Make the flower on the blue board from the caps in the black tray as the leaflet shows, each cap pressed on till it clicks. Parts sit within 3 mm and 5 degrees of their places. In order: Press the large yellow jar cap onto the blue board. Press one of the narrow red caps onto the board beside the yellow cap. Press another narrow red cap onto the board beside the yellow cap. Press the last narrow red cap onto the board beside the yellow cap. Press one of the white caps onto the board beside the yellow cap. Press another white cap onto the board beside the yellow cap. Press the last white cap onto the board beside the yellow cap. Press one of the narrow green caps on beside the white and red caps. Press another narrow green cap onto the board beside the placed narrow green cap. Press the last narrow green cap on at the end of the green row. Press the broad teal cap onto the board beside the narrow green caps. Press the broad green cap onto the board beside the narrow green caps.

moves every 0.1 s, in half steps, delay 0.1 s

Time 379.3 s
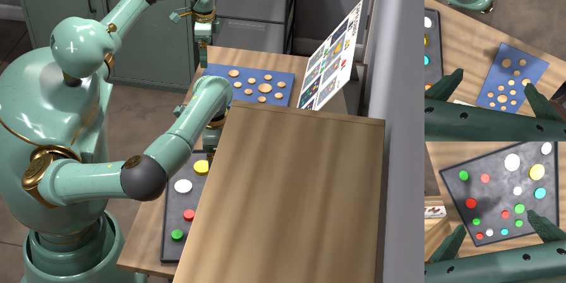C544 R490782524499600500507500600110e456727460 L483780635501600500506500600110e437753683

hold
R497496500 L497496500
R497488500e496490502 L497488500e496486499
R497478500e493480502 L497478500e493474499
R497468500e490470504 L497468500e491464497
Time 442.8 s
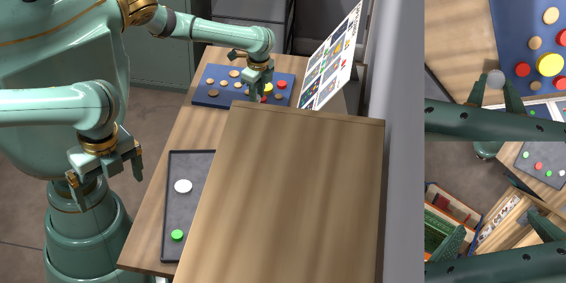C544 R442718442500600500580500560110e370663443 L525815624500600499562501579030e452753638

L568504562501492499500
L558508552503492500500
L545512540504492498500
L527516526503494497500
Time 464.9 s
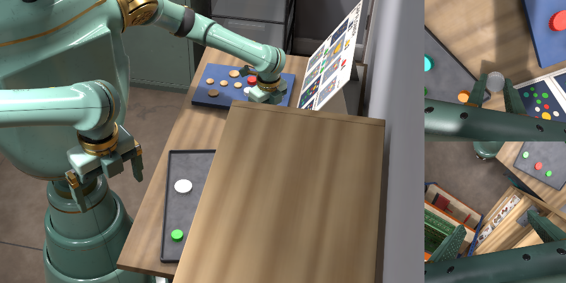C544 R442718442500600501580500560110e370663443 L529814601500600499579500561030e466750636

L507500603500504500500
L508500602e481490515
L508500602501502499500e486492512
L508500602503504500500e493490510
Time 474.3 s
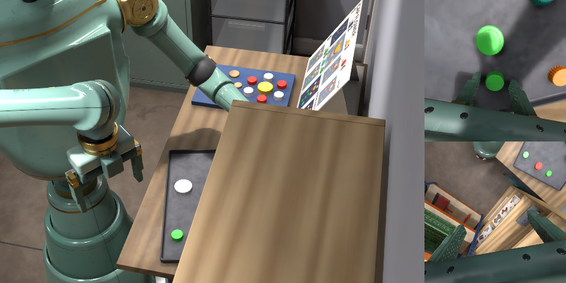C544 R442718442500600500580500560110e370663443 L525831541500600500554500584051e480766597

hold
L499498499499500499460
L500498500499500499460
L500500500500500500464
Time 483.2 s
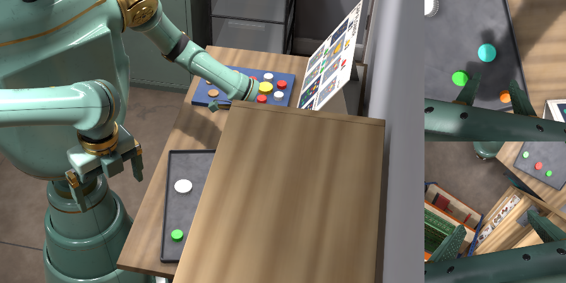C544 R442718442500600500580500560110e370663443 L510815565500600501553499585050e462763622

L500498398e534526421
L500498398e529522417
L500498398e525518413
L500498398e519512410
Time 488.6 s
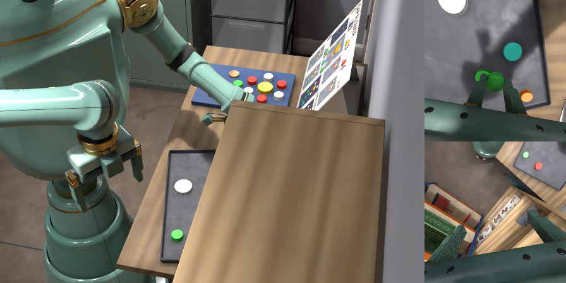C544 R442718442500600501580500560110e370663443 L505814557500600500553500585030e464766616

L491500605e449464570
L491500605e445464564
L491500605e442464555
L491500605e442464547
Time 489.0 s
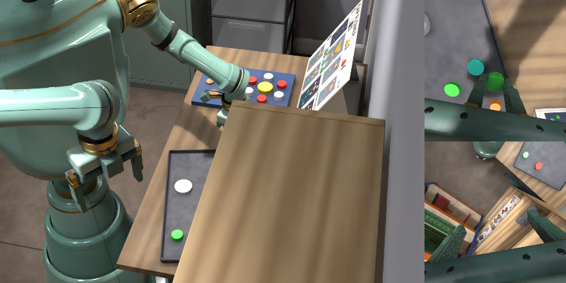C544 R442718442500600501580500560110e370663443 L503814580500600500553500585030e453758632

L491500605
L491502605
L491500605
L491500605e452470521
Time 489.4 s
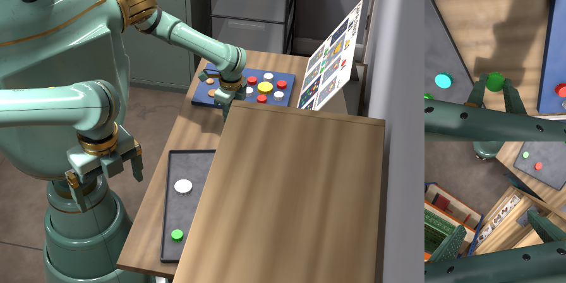C544 R442718442500600501580500560110e370663443 L502815603500600500554500584030e441750642

L491500605e452480510
L490500604e453498494
L490500604501500499500e462504491
L491500602e471512487
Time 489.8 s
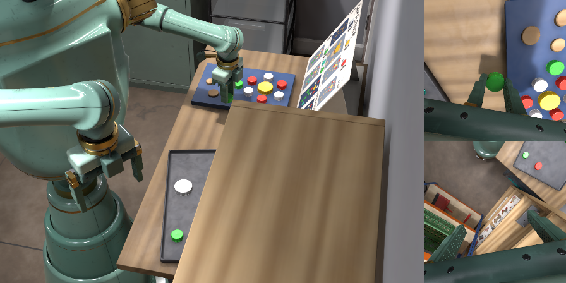C544 R442718442500600500580500560110e370663443 L500814627500600500554500584030e430745644

L491502599e484508490
L491504594e494498500
L493508579
L494512561
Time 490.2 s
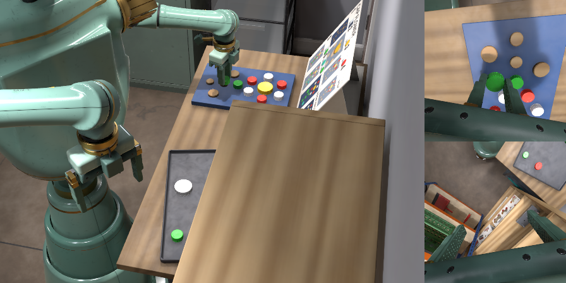C544 R442718442500600500580500560110e370663443 L498815649500600500554500584030e426746643

L497516538
L498516520
L499510507
hold
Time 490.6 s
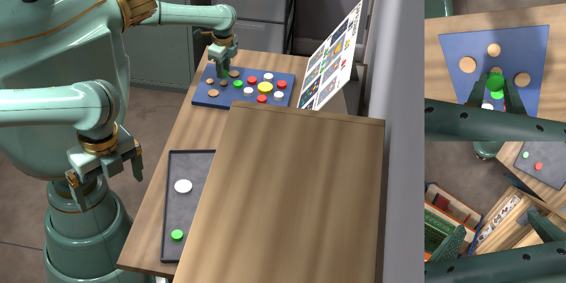C544 R442718442500600500580500560110e370663443 L497818659500600500554500584030e428746643

hold
hold
L500500500
L500502500
L500510500
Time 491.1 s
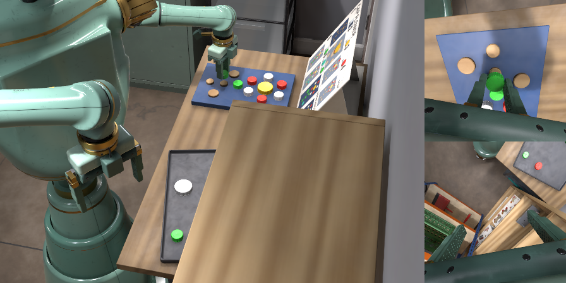C544 R442718442500600500580500560110e370663443 L497819659500600500554500584030e428746643

L500520500
L500524500
L500524500
L499524499
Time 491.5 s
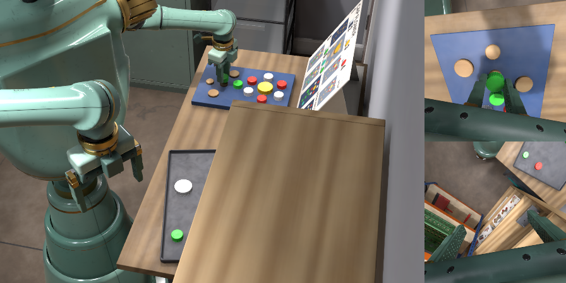C544 R442718442500600500580500560110e370663443 L497823659500600500554500584030e429748642

L499522499
L500518500
L500516500
L500514500
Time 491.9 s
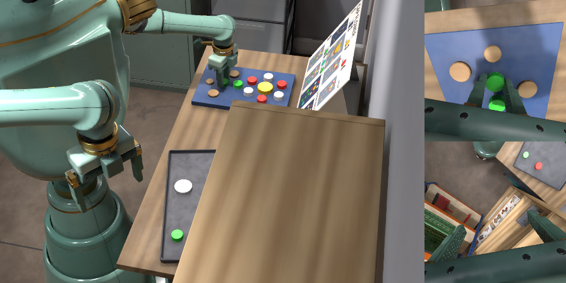C544 R442718442500600500580500560110e370663443 L497827659500600500554500584030e430750640

L499518501
hold
hold
L497508500
L497498500
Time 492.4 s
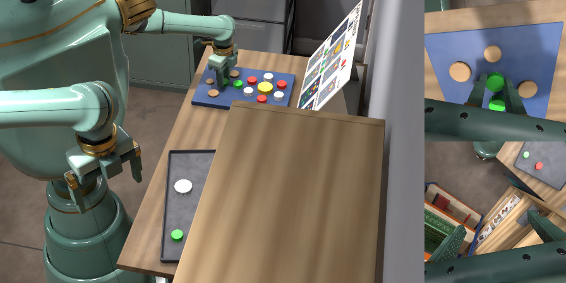C544 R442718442500600501580500560110e370663443 L497827659500600500554500584030e430750640

L497496500
hold
hold
hold
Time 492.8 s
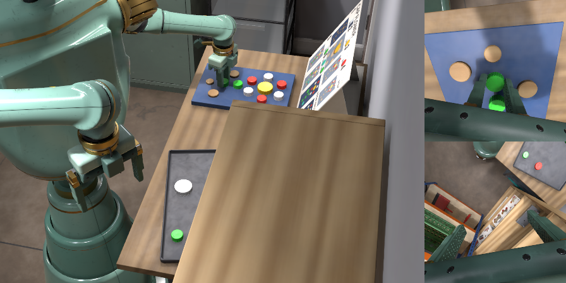C544 R442718442500600500580500560110e370663443 L497827659500600500554500584030e430750640

L500498500500500500514
L500500500500500500510
Le500506494
hold
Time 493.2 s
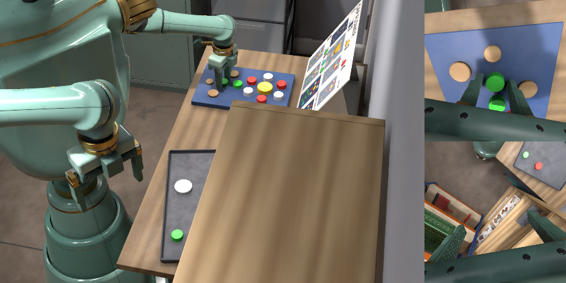C544 R442718442500600500580500560110e370663443 L497827659500600500554500584040e430750640

L499496501
L499480501
L499464499
L495454482
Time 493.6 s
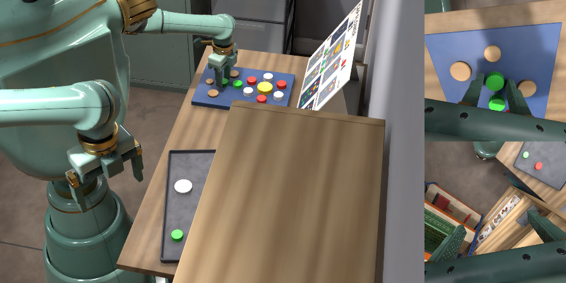C544 R442718442500600500580500560110e370663443 L497825659500600500554500584040e429750640

L492450459500500500511
L487462432
L482480411e471502489
L479492403e474512481
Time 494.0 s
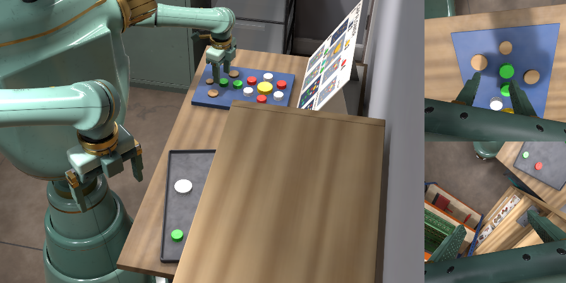C544 R442718442500600500580500560110e370663443 L495816650500600501554499584051e424746642

L478498399e481516479
L479500397e485518481
L479500397e491520478
L479500397e495522476
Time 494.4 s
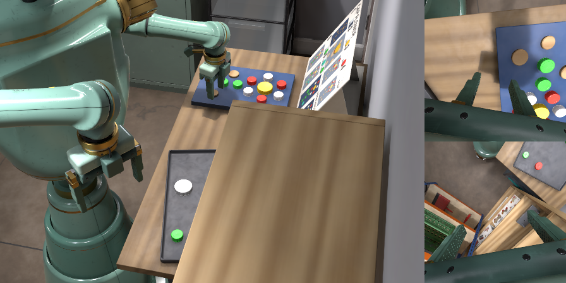C544 R442718442500600500580500560110e370663443 L490814628500600501554499584051e419749638

L479500400e498526473
L479500400e501530470
L479500400e505532466
L479500400499500501500e509534462
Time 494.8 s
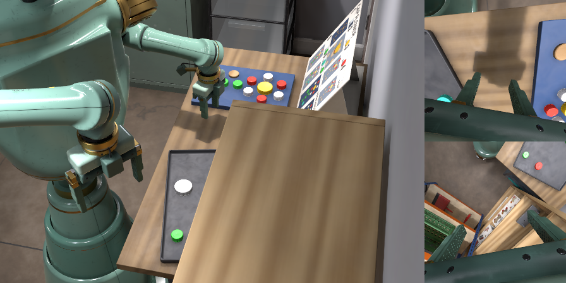C544 R442718442500600500580500560110e370663443 L486815606500600501553499585051e418755632

L479500400e509536456
L479500400e507540449
L479500400e509540442
L479498400e507538435
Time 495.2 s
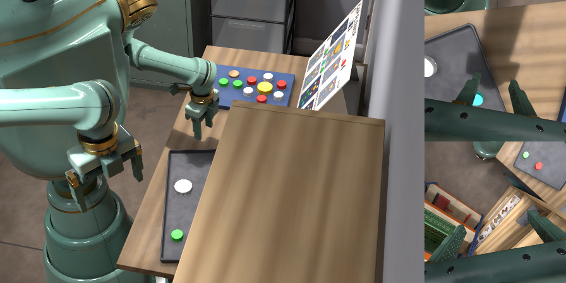C544 R442718442500600500580500560110e370663443 L481815584500600501553499585051e419763622

L478498401e503534428
L478500401
L479500400e514526436
L479498400e526524447
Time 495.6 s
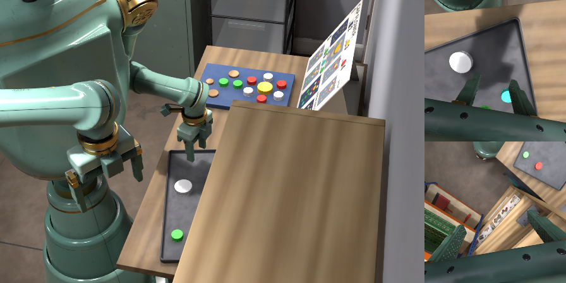C544 R442718442500600500580500560110e370663443 L476815562500600501553499585051e420770606

L479498403e528520447
L478500401e537518450
L478500401e541516448
L478498401e541514442
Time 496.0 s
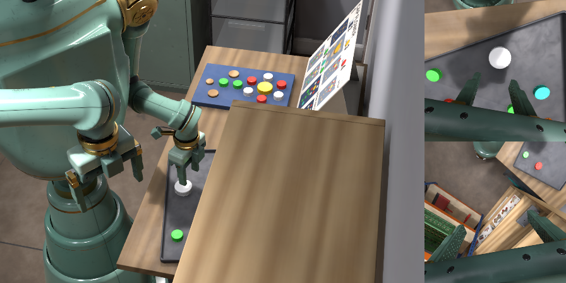C544 R442718442500600500580500560110e370663443 L472815539501600501553499585051e427775594

L478498401e540510438
L479502406e538506440
L480506411497502503500e541502445
L483514428e536498457
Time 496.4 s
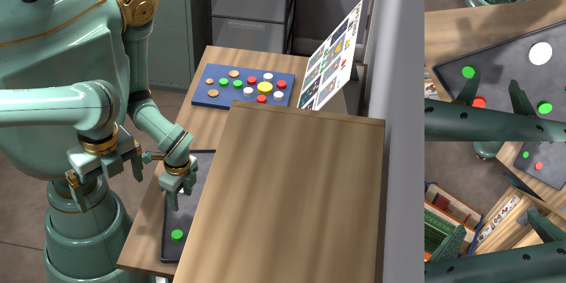C544 R442718442500600500580500560110e370663443 L467815517501600501553499585051e435777580

L487520447e526498470
L492522468
L497522486
hold
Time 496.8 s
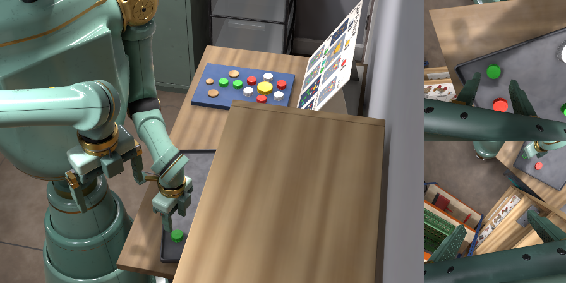C544 R442718442500600500580500560110e370663443 L464819505500600501554499584051e441777572

L499504501
hold
hold
L503514500
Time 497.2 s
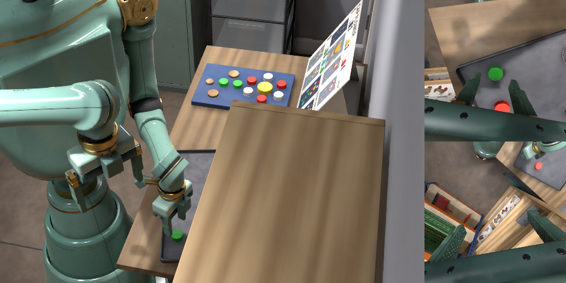C544 R442718442500600500580500560110e370663443 L464821504500600500554500584051e442777572

L503530500
L503536500
L501536501
L500530500
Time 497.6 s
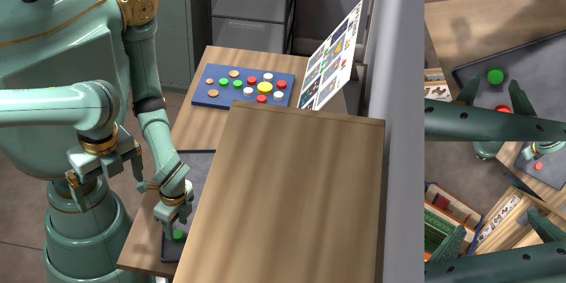C544 R442718442500600500580500560110e370663443 L465826504500600500554500584051e445777573

L500524500
L499512501
L499502501
hold
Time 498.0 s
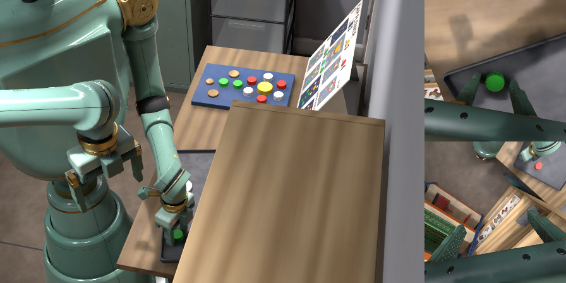C544 R442718442500600500580500560110e370663443 L465832504500600500554500584051e447777574

L500500500500500500460
L500500500500500500460
L500498500500500500460
L500498500500500500490
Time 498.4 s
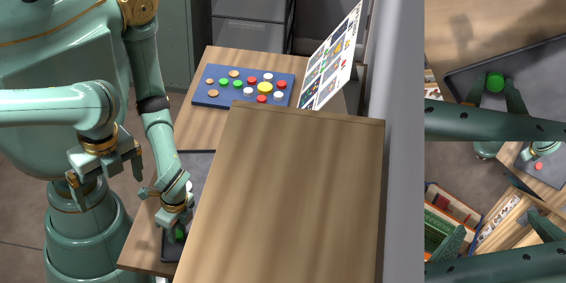C544 R442718442500600500580500560110e370663443 L465832504500600500554500584032e447777574

L499500501500500500490
L499500501500500500490
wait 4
L500480500
L500460503e491500497
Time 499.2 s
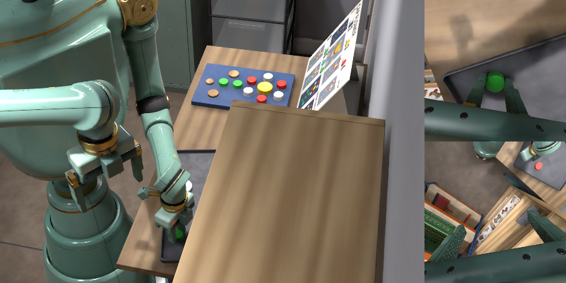C544 R442718442500600500580500560110e370663443 L465832504500600500554500584032e447777574

L502446513
L503438525
L508444555
L510460585
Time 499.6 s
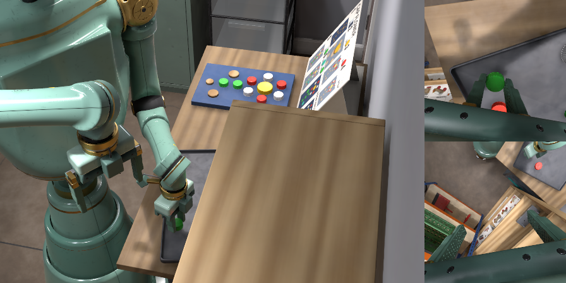C544 R442718442500600501580500560110e370663443 L465820507500600499554501584032e443777575

L512480600
L514492604e491494588
L514498604
L514502604
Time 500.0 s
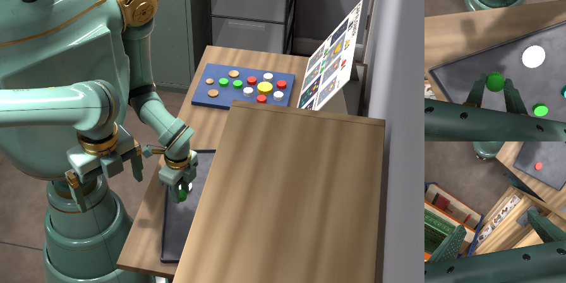C544 R442718442500600501580500560110e370663443 L468814527500600499554501584032e437777591

L514502604
L514500604501498499500
L514500604
L514502604
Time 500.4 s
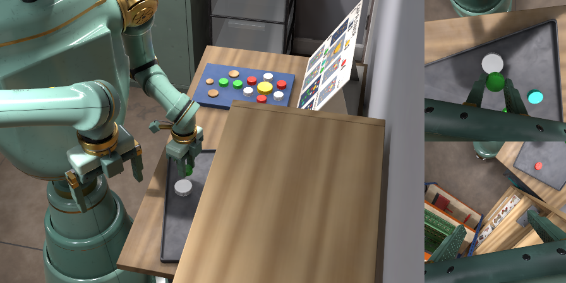C544 R442718442500600501580500560110e370663443 L471814550500600500553500585032e438771614

L515500603
L514500602
L512500603
L514500604
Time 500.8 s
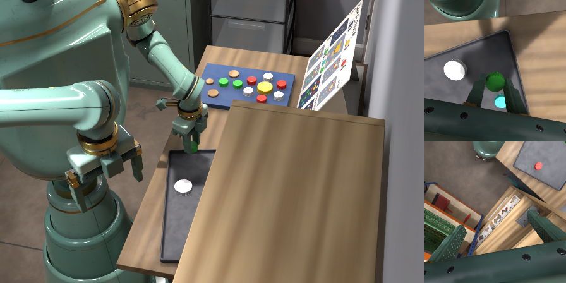C544 R442718442500600501580500560110e370663443 L474815573500600500553500585032e437756635

L514500604
L514500604e451440534
L514500602e425468506
L511500602e415490485
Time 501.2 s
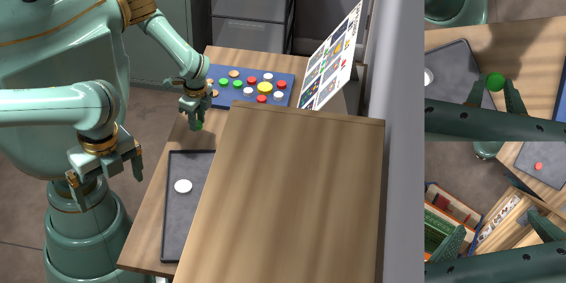C544 R442718442500600500580500560110e370663443 L477815596500600500554501584032e430740648

L512500603e426504473
L512500603e438514469
L511502602501500499500e454524464
L511502602e469532463
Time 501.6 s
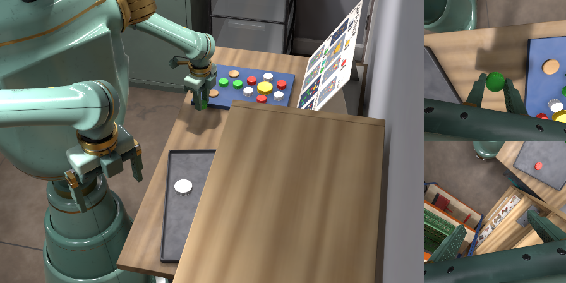C544 R442718442500600500580500560110e370663443 L480814619500600499554501584032e414739643

L511502602e488538464
L511502599e502544466
L511504596e517534480
L509508589e524514501
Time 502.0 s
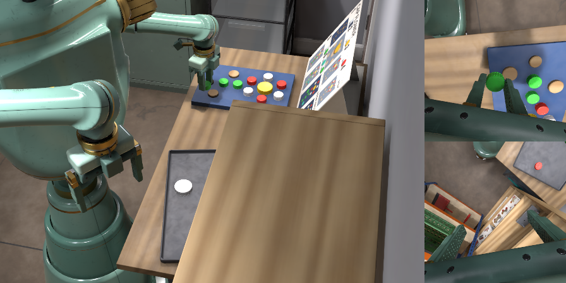C544 R442718442500600500580500560110e370663443 L483814642501600499554500584032e411747636

L507512576
L507514559
L504516537
L502518518
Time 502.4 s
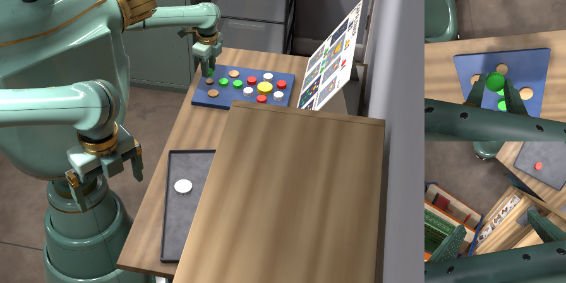C544 R442718442500600500580500560110e370663443 L485816659500600499554500584032e416748638

L500512506
hold
hold
hold
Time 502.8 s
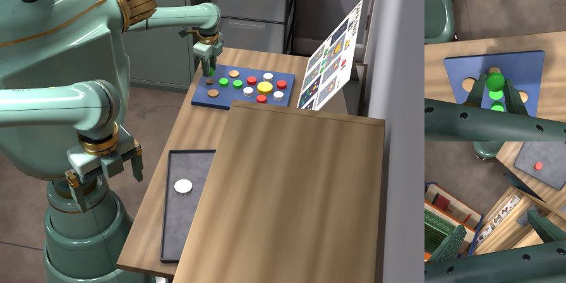C544 R442718442500600500580500560110e370663443 L485818662500600500554500584032e418749638

hold
hold
L501500499
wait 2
L500500500
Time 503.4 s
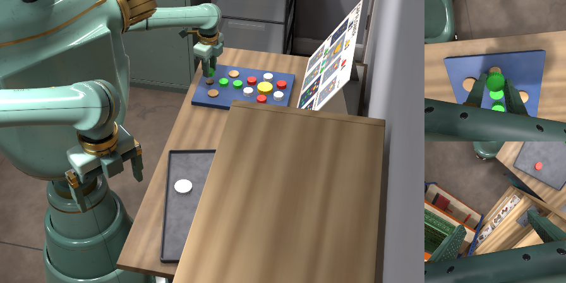C544 R442718442500600500580500560110e370663443 L486819662500600500554500584032e418749638

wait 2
L499512499
L499524499
L499526499
L499524499
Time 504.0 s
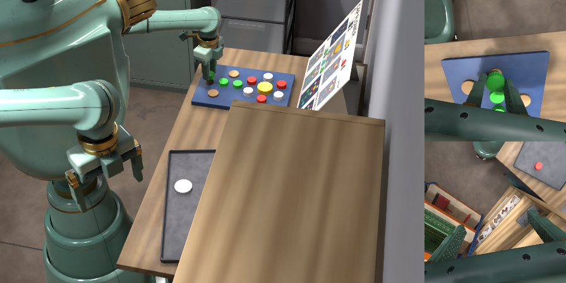C544 R442718442500600500580500560110e370663443 L485822661500600500554500584032e419750637

L499524501
L500522500
L500518500
L500514500
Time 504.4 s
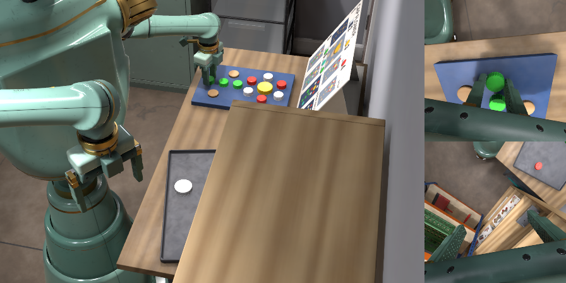C544 R442718442500600500580500560110e370663443 L485827661500600500554500584032e420752635

L500516500e504512490
L500518500
hold
hold
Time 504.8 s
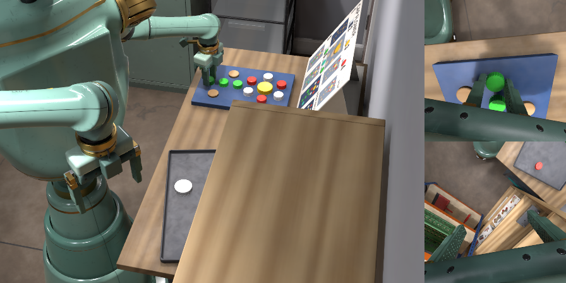C544 R442718442500600501580500560110e370663443 L485827662500600500554500584032e421753635

L500508500
L500498500
L500496500
hold
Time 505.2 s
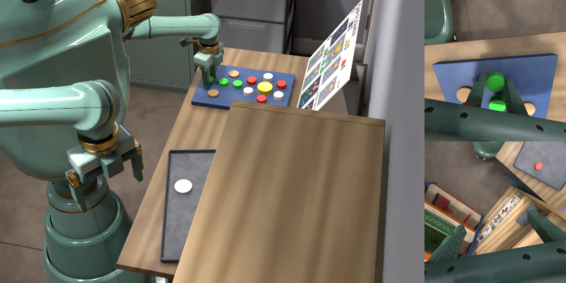C544 R443718442500600500580500560110e370663443 L485827662500600500554501584032e420753635

hold
L500498500
L500500500500500500515
L500500500500500500508
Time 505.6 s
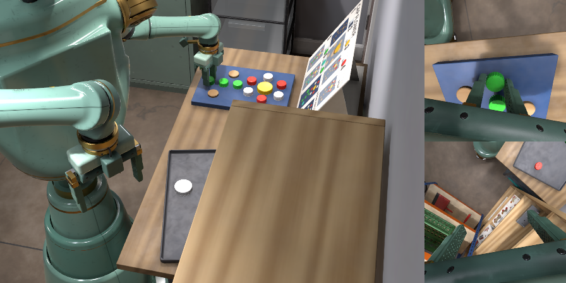C544 R442718442500600500580500560110e370663443 L485827662500600500554500584033e420753635

hold
hold
L500496500
L500482500
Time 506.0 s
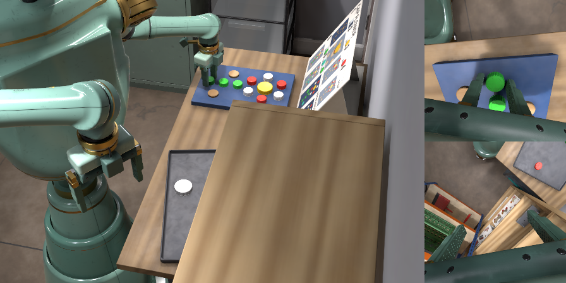C544 R442718442500600500580500560110e370663443 L485827661500600500554500584040e421753635

L500466497
L501454484
L505450466500500500520
L510462438e487496496
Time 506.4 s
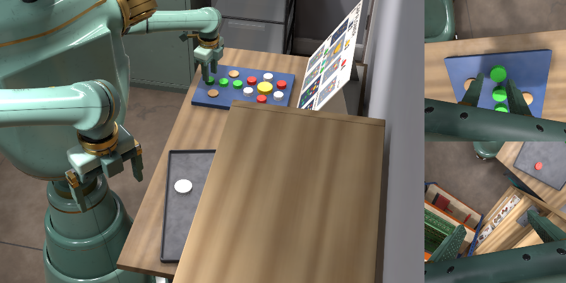C544 R442718442500600500580500560110e370663443 L486819659500600500553500584040e418750637

L514478413e493508487
L515490406e500514486
L515496403e505520486
L516500402e512522484
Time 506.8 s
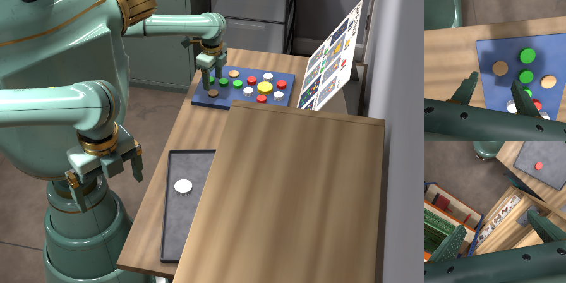C544 R442718442500600500580500560110e370663443 L489815640500600501553499585060e416751635

L516500402e517524483
L515500403e521526481
L515500403e525528480
L515500403e531528477
